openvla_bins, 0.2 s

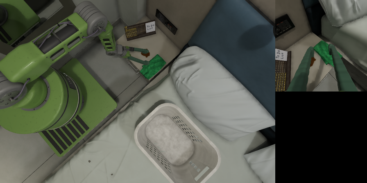R 65 -264 1305, 73 4 68, 7 99 -13, 67. Camera 1798, -1 -12 -99

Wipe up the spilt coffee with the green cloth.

151 142 153 127 116 117 122
